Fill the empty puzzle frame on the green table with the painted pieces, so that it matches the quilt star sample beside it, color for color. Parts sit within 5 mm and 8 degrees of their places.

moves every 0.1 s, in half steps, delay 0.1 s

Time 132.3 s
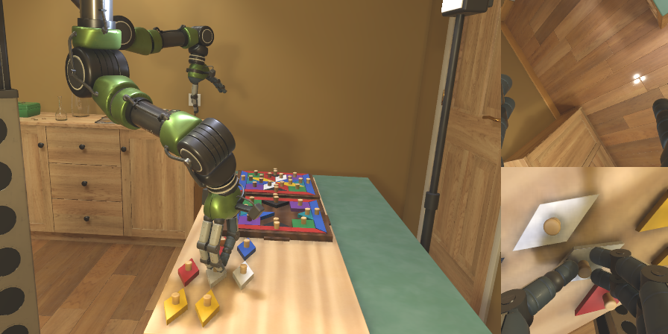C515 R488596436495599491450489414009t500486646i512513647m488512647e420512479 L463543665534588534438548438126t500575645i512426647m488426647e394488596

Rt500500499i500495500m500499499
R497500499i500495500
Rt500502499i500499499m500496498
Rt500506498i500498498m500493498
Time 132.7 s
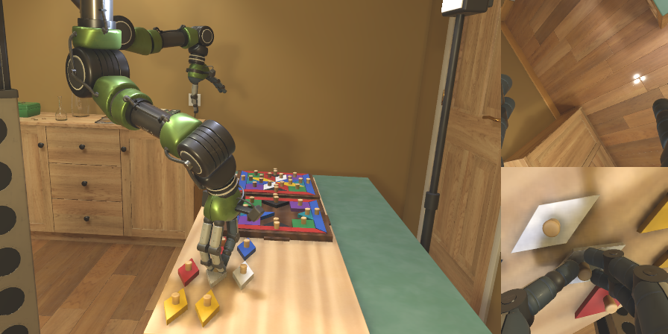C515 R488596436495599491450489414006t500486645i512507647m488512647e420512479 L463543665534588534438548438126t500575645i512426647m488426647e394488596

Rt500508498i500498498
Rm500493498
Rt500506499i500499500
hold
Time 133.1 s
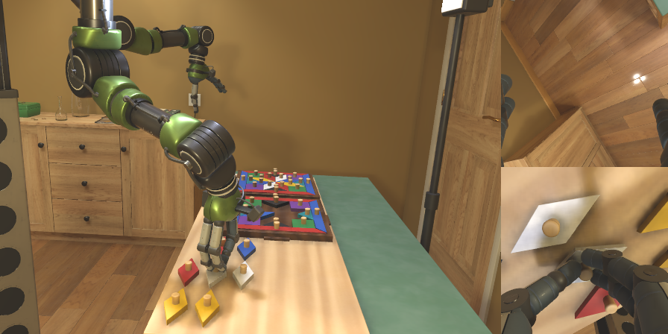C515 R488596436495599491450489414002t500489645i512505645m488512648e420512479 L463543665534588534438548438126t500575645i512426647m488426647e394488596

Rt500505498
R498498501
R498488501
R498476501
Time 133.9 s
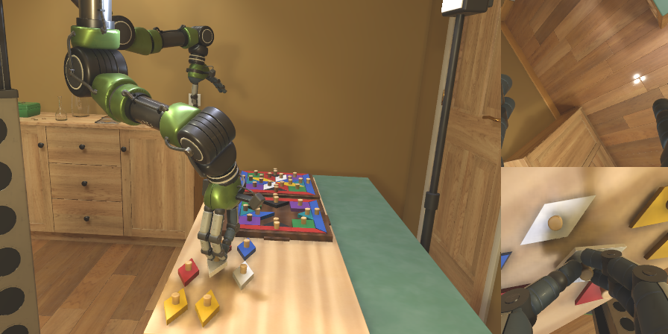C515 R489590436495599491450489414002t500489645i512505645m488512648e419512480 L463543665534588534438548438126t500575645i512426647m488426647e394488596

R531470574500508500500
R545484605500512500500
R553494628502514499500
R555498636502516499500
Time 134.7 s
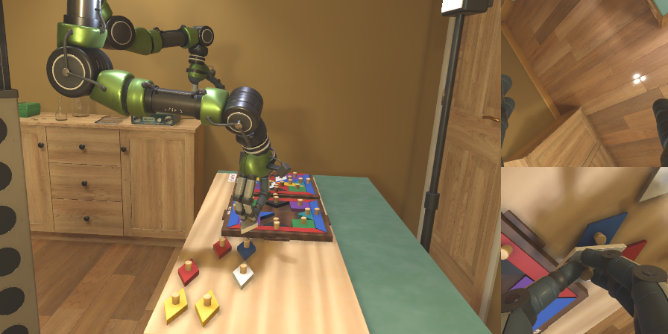C515 R505585474493599491438488422002t500489645i512505645m488512648e413512475 L463543665534588534438548438126t500575645i512426647m488426647e394488596

R551504624501516497500
R545508610504514499500
R534516582504510499500
R523520554502506499500
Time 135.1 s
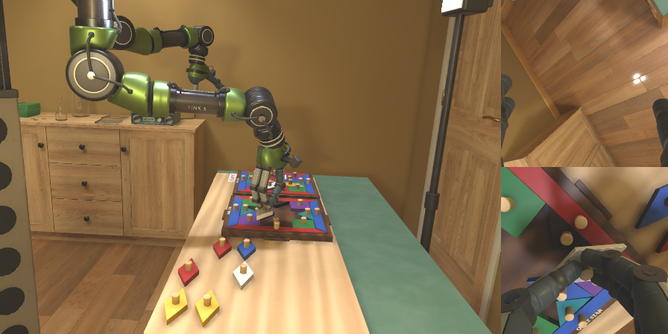C515 R514586496492599492431489428002t500489645i512505645m488512648e422512472 L463543665534588534438548438126t500575645i512426647m488426647e394488596

R511522528t500504499m500491497
R503522510
R498514501
R497506499
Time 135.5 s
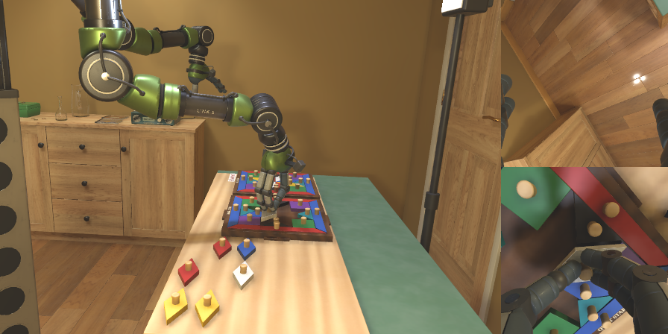C515 R517590501492599492430489430003t500489646i512505645m488511648e427513473 L463543665534588534438548438126t500575645i512426647m488426647e394488596

hold
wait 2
R500500500
R500504500
R498508501
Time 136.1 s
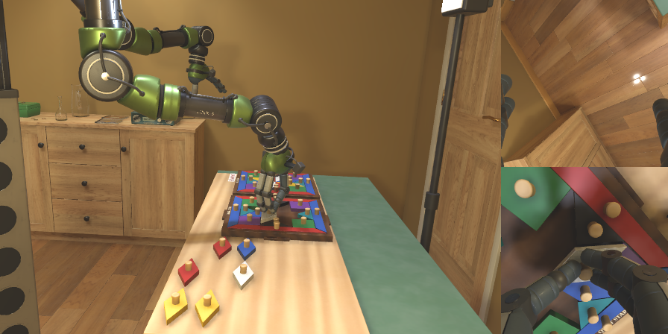C515 R517591501492599492430489430003t500489646i512505645m488511648e427513473 L463543665534588534438548438126t500575645i512426647m488426647e394488596

R498510501
R497510499
R497512499
R496512499
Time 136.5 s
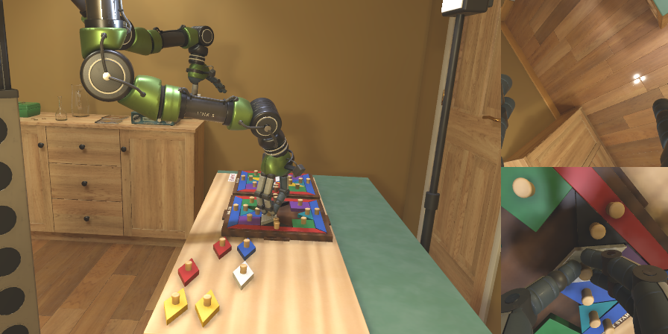C515 R517592501492599492430489430003t500489646i512505645m488511648e427513473 L463543665534588534438548438126t500575645i512426647m488426647e394488596

R496510499
hold
R497502499
hold
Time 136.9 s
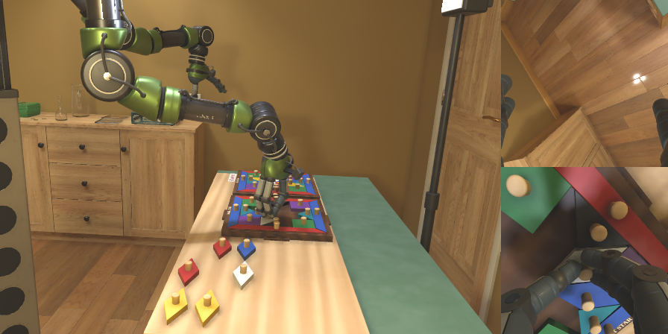C515 R517594501492599492430489430002t500489646i512505645m488511648e428513473 L463543665534588534438548438126t500575645i512426647m488426647e394488596

hold
Rt500502499m500496498
R497500499501502502500t500499500m500499500
R497500499501504502500t500498500i500502500m500502500
R497498499t500497500i500503500m500503500
R499492498t500497500i500505500m500504500
R499482498t500493500i500510501m500508500
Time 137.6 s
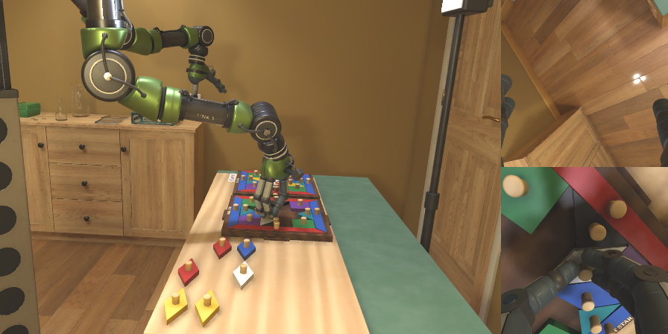C515 R516594501491599493429489431006t500486646i512506645m488513648e428513473 L463543665534588534438548438126t500575645i512426647m488426647e394488596

R497468499t500493500i500511501m500507499
R495460497i500509501m500505499
R486460483499496498500i500506501m500502499
R475466462499488498500
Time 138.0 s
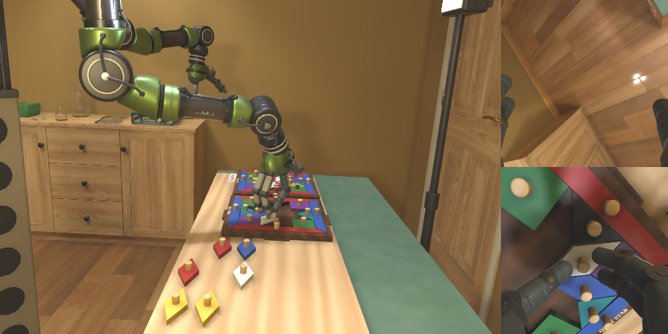C515 R516590501491599493429489431022t500479646i512517646m488520647e427513472 L463543665534588534438548438126t500575645i512426647m488426647e394488596

R453478423500482500500
R432490391500476500500
R418498371500474500500
R412498366499474498500
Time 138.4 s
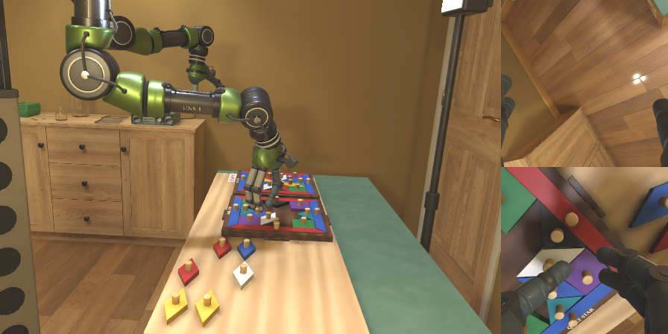C515 R509586490493599492435489424024t500479646i512519647m488520647e417512472 L463543665534588534438548438126t500575645i512426647m488426647e394488596

R412498366500474500500
R414500366500474500500
R416500365498474501500
R416502367498474501500
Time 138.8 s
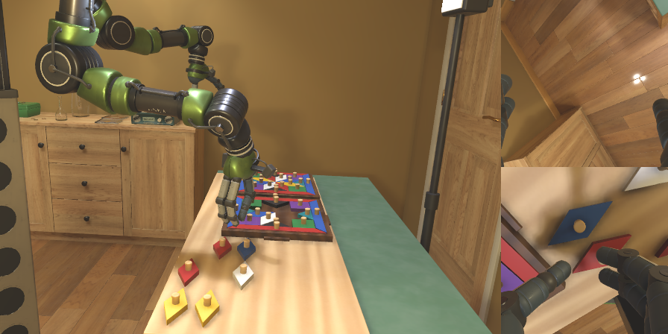C515 R494585466495600492448490415024t500479646i512519647m488520647e406510479 L462543665534588534438548438126t500575645i512426647m488426647e394488596

R422508378498476501500
R431516392499478503500
R447522418499484503500
R463522442499490503500
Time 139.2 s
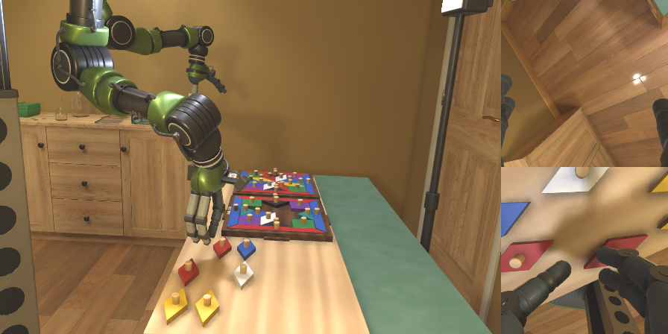C515 R480587444497600491462491408024t500479646i512520647m488520647e410510487 L463543665534588534438548438126t500575645i512426647m488426647e394488596

R479516467499494503500
hold
hold
hold
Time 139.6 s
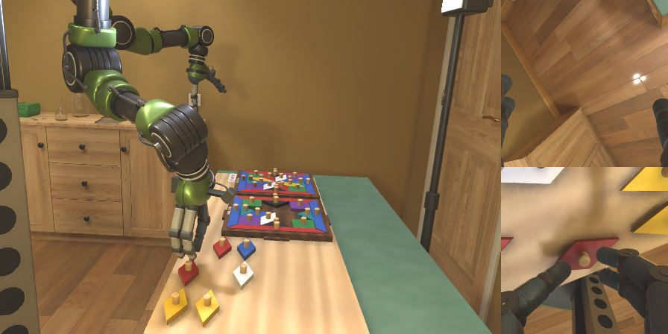C515 R475590437497600491466490406024t500479646i512520647m488520647e414511487 L463543665534588534438548438126t500575645i512426647m488426647e394488596

hold
R499516498t500506500i500495500m500495500
R501532497497500499500
R500538500t500506500i500495500m500495500
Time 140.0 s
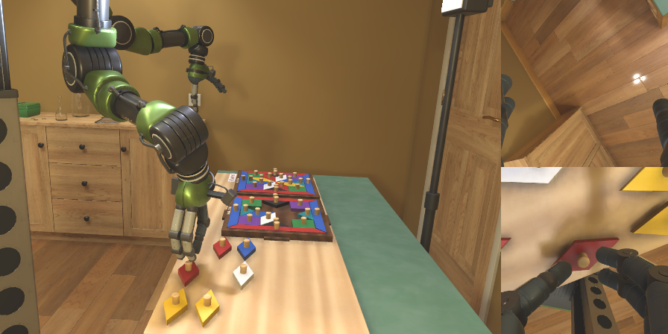C515 R475591437496599490467490406020t500481646i512518647m488519647e414511486 L463543665534588534438548438126t500575645i512426647m488426647e394488596

R500530500t500506500i500494500m500494500
R497518499t500506500i500495500m500495500
Rt500506500i500494500m500494500
Ri500494500m500494500
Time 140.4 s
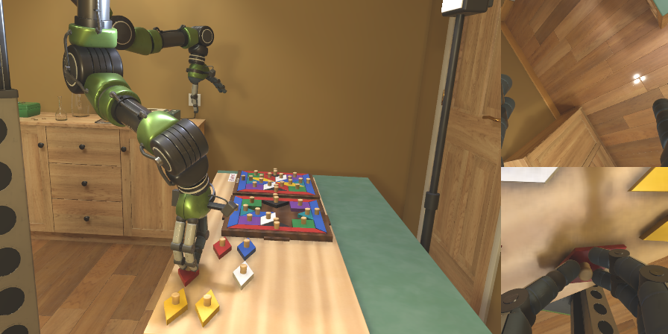C515 R475596437497599489467489406007t500488646i512512647m488513647e415511486 L463543665534588534438548438126t500575645i512426647m488426647e394488596

Rt500501499i500494499m500499499
Rt500503499i500499500m500497499
Rt500507498i500498499m500495498
Rt500508497m500493497
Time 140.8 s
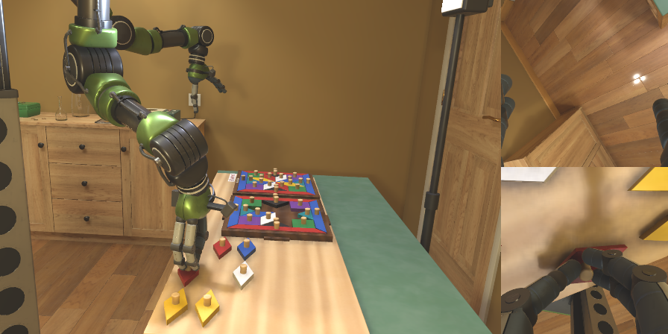C515 R475596437497599489467489406004t500489646i512507647m488513647e415511486 L463543665534588534438548438126t500575645i512426647m488426647e394488596

Ri500498498
Rt500505498i500498499
hold
Rm500492498
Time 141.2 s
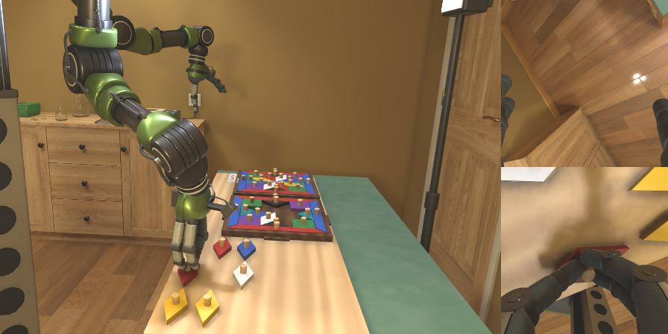C515 R475596437497599489467489406001t500491646i512505645m488514647e415511486 L463543665534588534438548438126t500575645i512426647m488426647e394488596

R500498500
R500488500
R499476498
R497462499
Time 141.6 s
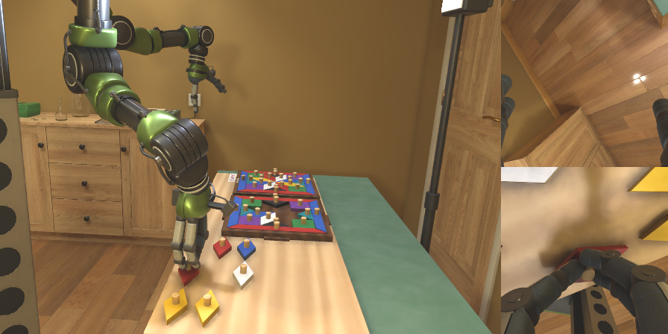C515 R475595437497599489467489406001t500491646i512504645m488514648e415511486 L463543665534588534438548438126t500575645i512426647m488426647e394488596

R501454502
R510452513500498500500
R525456532501496502500
R547470563503490501500
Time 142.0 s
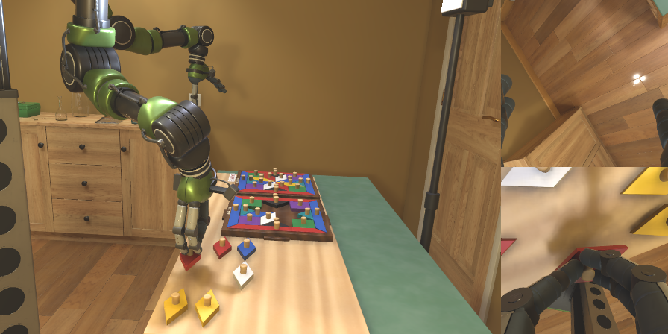C515 R477588438497599489467489406001t500491646i512504645m488514648e413511487 L463543665534588534438548438126t500575645i512426647m488426647e394488596

R568486590502486499500
R581496607502482499500
R588498613502482499500
R588500615502480499500
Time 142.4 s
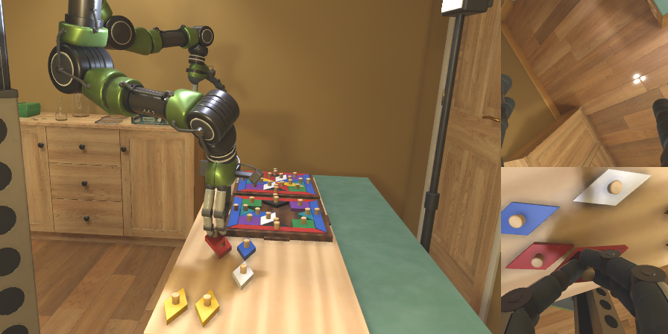C515 R489585454497599489476489404001t500491646i512504645m488514648e410511482 L463543665534588534438548438126t500575645i512426647m488426647e394488596

R588500615502480499500
R588500613502482499500
R588500613502482499500
R588498615501482497500
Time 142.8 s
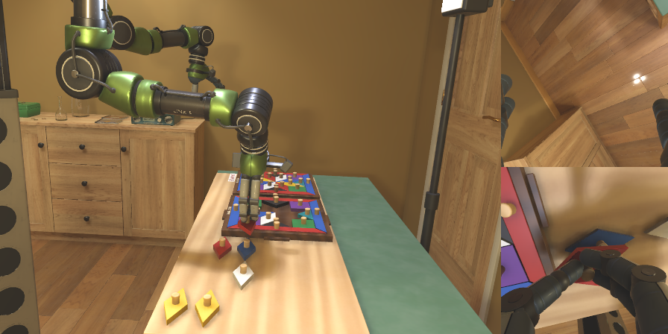C515 R505585474498599489487488402001t500491646i512504645m488514648e418512474 L463543665534588534438548438126t500575645i512426647m488426647e394488596

R588500613501482497500
R580502603504484499500
R570508589504486499500
R552514567502488499500
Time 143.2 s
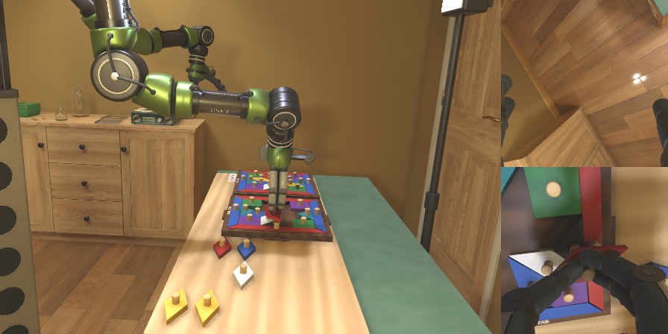C515 R520585494499599489497489401001t500491646i512504645m488514648e434512473 L463543665534588534438548438126t500575645i512426647m488426647e394488596

R535520546
R518522524m500491497
R505522509501498497500
hold
